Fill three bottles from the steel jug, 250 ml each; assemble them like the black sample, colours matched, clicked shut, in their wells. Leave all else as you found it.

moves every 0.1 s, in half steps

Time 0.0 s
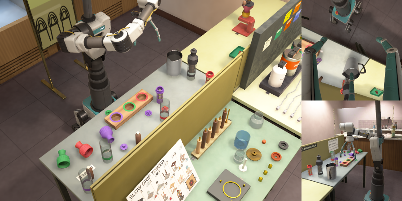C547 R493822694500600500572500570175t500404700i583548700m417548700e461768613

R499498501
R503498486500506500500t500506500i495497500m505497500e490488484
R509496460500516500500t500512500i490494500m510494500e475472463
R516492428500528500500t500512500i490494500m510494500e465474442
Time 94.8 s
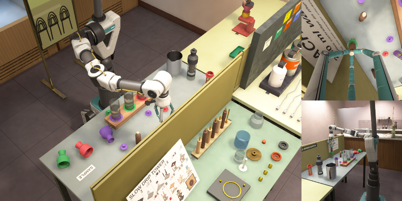C547 R518835524505600496522502597010t500488699i510506699m490506699e434782561

R499568504
R499570504
R499570504
R499558504
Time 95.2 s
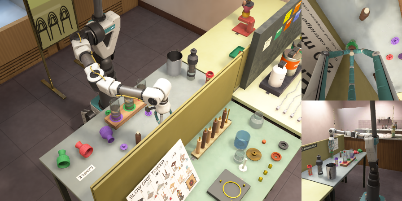C547 R518848524505600496522503597010t500488699i510506699m490506699e432788560

R500546503t500507498i490494496m511494496
R500528503t500502500i496498499m504498499
Rt500499500i501500500m499500500
Rt500499500i501501500m499501500
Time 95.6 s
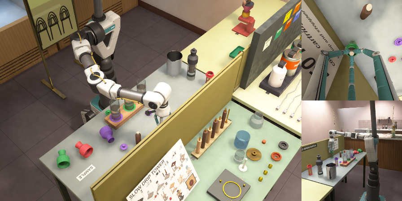C547 R518853524505600496522503597013t500487699i511506700m489506700e432792560

R499498504t500498500i502501500m499501500
Rt500498500m498501500
Rt500495500i505503500m495503500
hold
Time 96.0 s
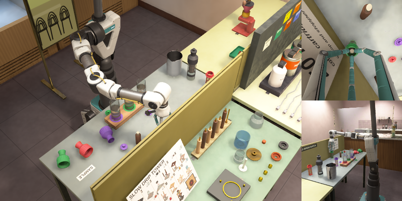C547 R518853524505600496522503597021t500483699i515509700m485509700e432792559

Rt500497500m496502500
Rt500498500
R493486504500502500500
R482468504500506500500
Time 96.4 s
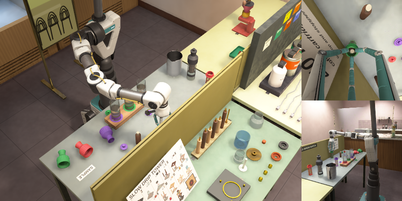C547 R517852524505600496523502597027t500480699i517510700m483510700e431792559

R458454503501514501500t500499500i501501500m499500500
R425454504503522503500
R398468505504528504500
R384486505504532504500
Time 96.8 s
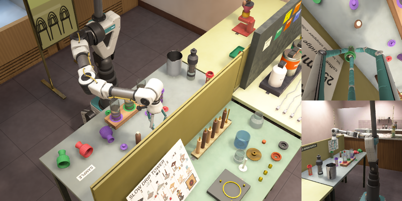C547 R504846524503600497535502594029t500479699i518511700m482510700e421790556

R381504508504532504500
R384520508504532504500
R402532510504526504500
R429538508504518504500
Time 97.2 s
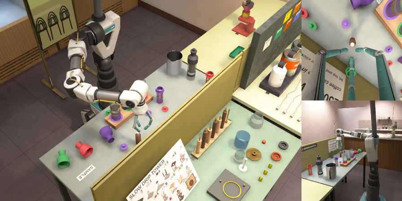C547 R486850525501600499551501586029t500479699i518511700m482510700e403793552

R462532507503510503500
R483522506
R493510504
hold
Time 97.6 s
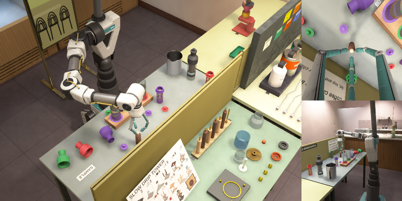C547 R482854525500600500554500584029t500479699i518511700m482510700e398795552

hold
hold
hold
R500496503
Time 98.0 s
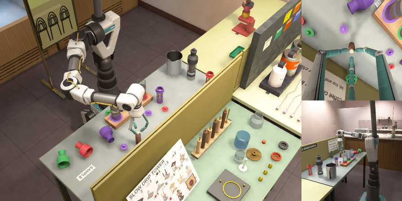C547 R482854525500600500554500584029t500479699i518511700m482510700e398795552

hold
R501496501
R501496501
hold
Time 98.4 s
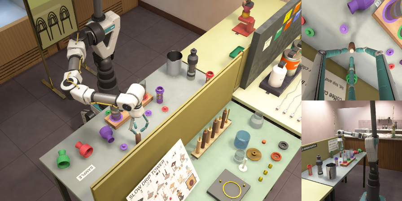C547 R482854525500600500554500584029t500479699i518511700m482510700e398795552

hold
hold
R500510503
R501524504t500502500i498498500m503499500
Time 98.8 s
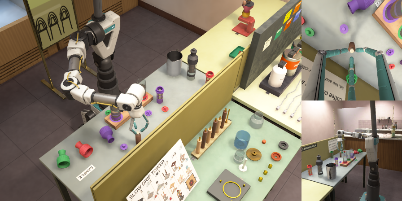C547 R482854525500600500554500584029t500479699i518511700m482510700e398796552

R501534504t500504500i496497500m505497500
R503532503t500504500i496497500m505497500
R501520501t500504500i495497500m505497500
Rt500504500i495498500m505497500
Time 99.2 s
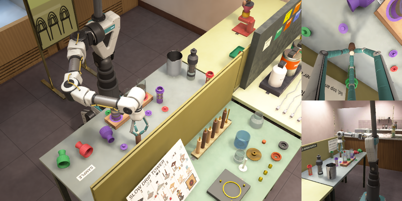C547 R483860525500600500554500584016t500485699i512507700m488507700e398798552

Rt500504500i495498500m505497500
Rt500504501i495498500
Rt500501499i497498498m504498498
Rt500505498i492495496m509495496
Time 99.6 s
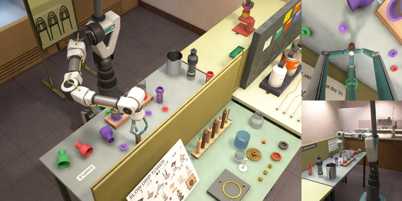C547 R482860525500600500554500584012t500486700i511506700m490505700e398798552

Rt500509496i487492494m514492494
Rt500511496i486492494m515492494
R501484507500502500500
R504460513500504500500
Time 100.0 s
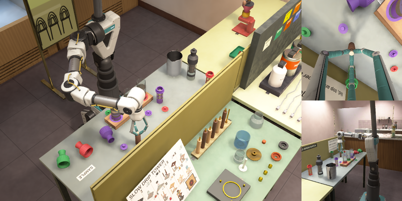C547 R482859525500600500554500584010t500488699i510506699m491505699e398798552

R514436531500506500500
R525424559500512500500
R537424588500516500500e524470501
R542430605500518500500
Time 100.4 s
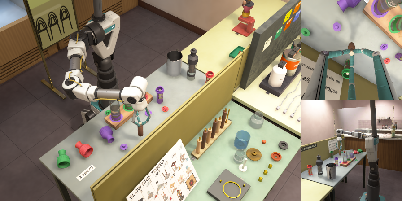C547 R487847535500600500560500580010t500488699i510506699m491505699e401794552

R545434610500516500500
R545438613500516500500e542464506
R546442615501512501500e544460507
R545444616501508501500e541444510
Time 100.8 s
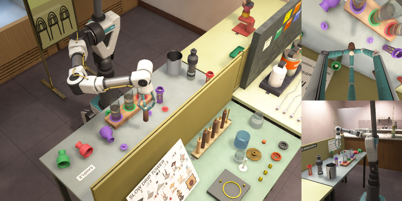C547 R495837554500600500567500575010t500488699i510506699m491505699e408787553

R544448617e549450513
R544448617e551446517
R542450619e554450520
R545452619e558448524
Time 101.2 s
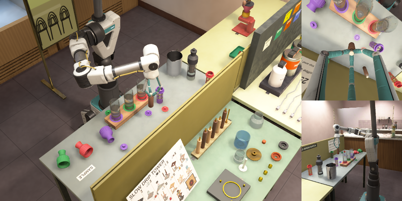C547 R502829574499600500567501574010t500488699i510506699m491505699e417778556

R544458620e559446528
R545462622e559450531
R544470623
R542484625
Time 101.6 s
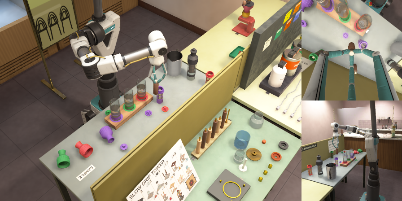C547 R510823595499600500567501574010t500488699i510506699m491505699e428769562

R538502609
R528518582
R514522551
R506518525
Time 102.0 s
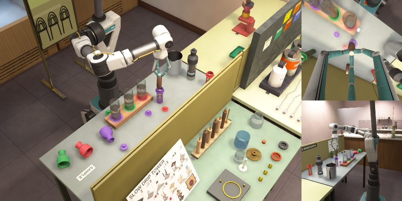C547 R515826608499600500567501574010t500488699i510506699m491505699e438768566

R503510511
R500506506
hold
hold
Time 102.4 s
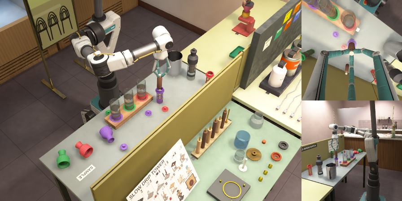C547 R515827608499600500567500574010t500488699i510506699m491505699e438769566

hold
hold
hold
R500500503
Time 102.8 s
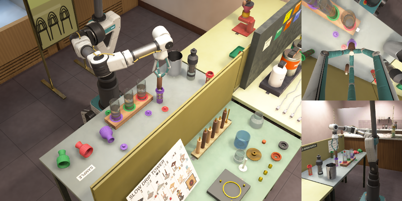C547 R515827608499600500567500574010t500488699i510506699m491505699e438769566

hold
hold
hold
R500512506500500497500
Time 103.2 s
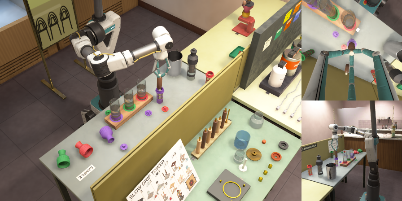C547 R515827608500600500567500574010t500488699i510506699m491505699e438769566

R500526506
R499544504500500497500
R500552503500500497500
R500562503
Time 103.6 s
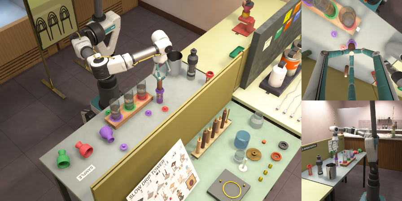C547 R515835609501600500567499574010t500488699i510506699m491505699e438772565

R500568503
R500572503
R500570503
R500560503
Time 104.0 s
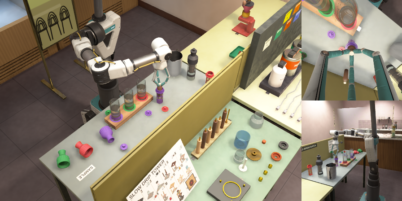C547 R515848609501600501567499574010t500488699i510506699m491505699e438779563

R500546503t500507498i490494496m511494496
R500528503t500502499i497498499m504498499
Rt500499500i501500500m499500500
R500504503t500499500i501501500m499501500
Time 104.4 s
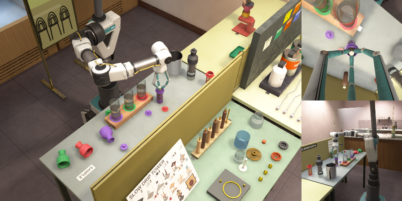C547 R515853609502600501567499574013t500486699i512506699m490506700e438782563

Rt500498500i501501500m498501500
Rt500498500i502501500
Rt500495500i505503500m495503500
Rm494504500
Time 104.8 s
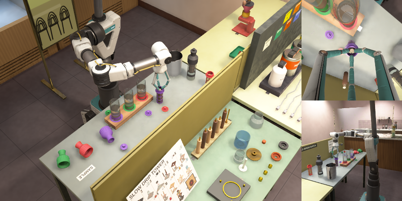C547 R515853609502600501567499574021t500482699i515509699m486508700e438782563

hold
Rt500499501
hold
hold
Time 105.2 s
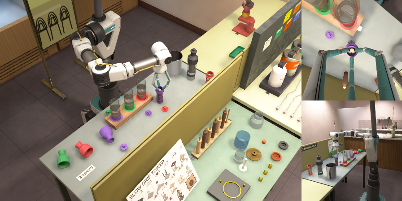C547 R515853609502600501567499574027t500480700i517510699m483510700e438782563

hold
R490480487500492500500
R482468467500484500500t500499500i501500500
R466480438499472501500
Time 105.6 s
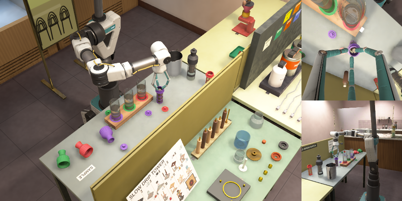C547 R513850605502600501563499578028t500480700i517510700m483510700e436781562

R454510414499462501500
R445546405499456501500
R442570408499456501500
R441588426499456501500e424542474
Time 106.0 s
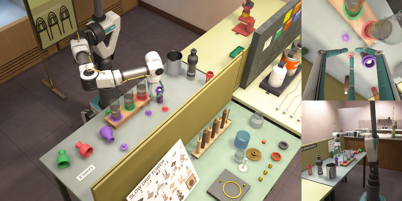C547 R504858589501600501542499591028t500479700i518510700m483510700e423785557

R442596445499458501500
R455588466499464501500
R470572482499476501500
R486546494500486500500
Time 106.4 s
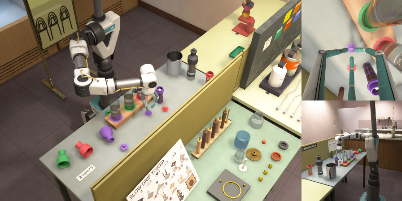C547 R497873583500600500523500597028t500479700i518510700m483510700e414792554

R494524500
R497508503
hold
hold
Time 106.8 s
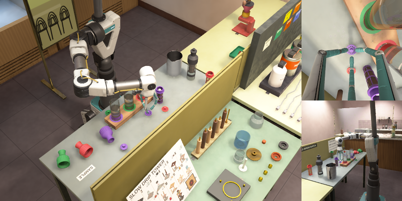C547 R496875583500600501522499598028t500479700i518510700m483510700e413794554

hold
R500510503
R500524503t500504500i497499500m503498500
R500534503t500506500i495498500m505497500
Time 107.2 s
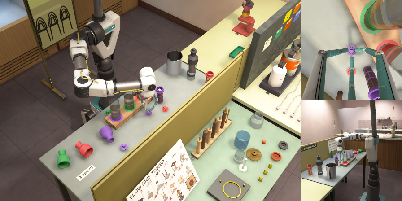C547 R496877583500600500522499598025t500481700i516509700m484509700e413794554

R499532501t500506500m505497500
R499522501t500506500i496497500m505497500
Rt500506500i496497500m505497500
R500500503t500506500i496497500m505497500
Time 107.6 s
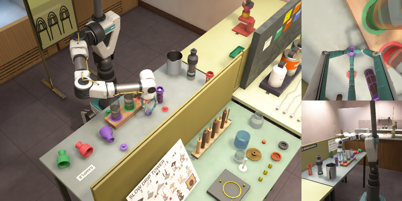C547 R496881582500600501522499598012t500488700i511506700m489507700e413797554

Rt500500499i495498500m501499500
Rt500503498i498499499m503498498
Rt500509497i492496497m510494496
Rt500514496i487492494m516491494
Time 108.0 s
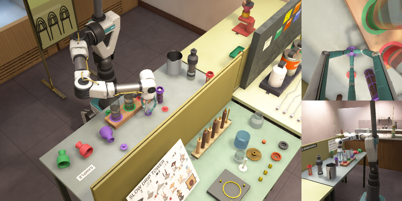C547 R496881582500600501522499598009t500489699i510506700m490506700e413797554

Rt500516495i483490492m519489492
R501486504m519488492
R503462506t500514495
R510430513
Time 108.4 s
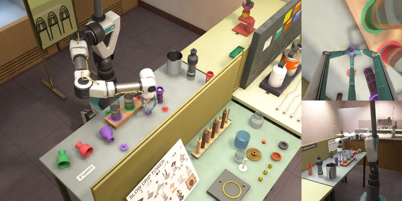C547 R497878583500600500522499598008t500490699i509505699m491506700e413796554

R520402526
R528388537499504501500e534446509
R535382547499512501500
R541386555499522501500
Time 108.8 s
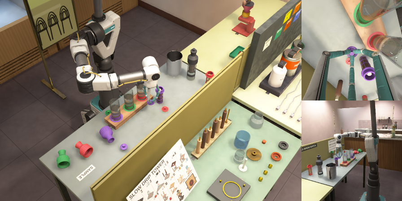C547 R501860588500600500526500597008t500490699i509505699m491506700e418787555

R545394565500532500500
R551406574500538500500
R556424585500540500500
R552452584500534500500
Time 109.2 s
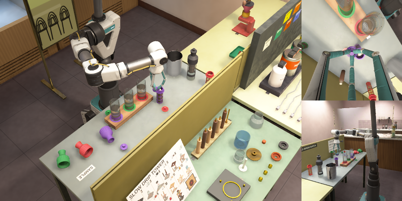C547 R510844601500600500546500589008t500490699i509505699m491506700e430779560

R542486568500526500500
R525508545
R513512524501508499500
R504508513
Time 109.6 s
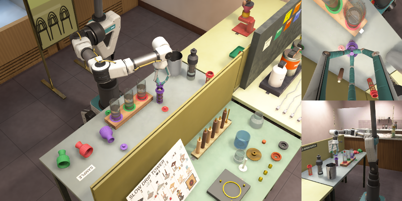C547 R515845608500600500554500584008t500490699i509505699m491506700e438778564

hold
hold
hold
R499510501i483490492m517487492
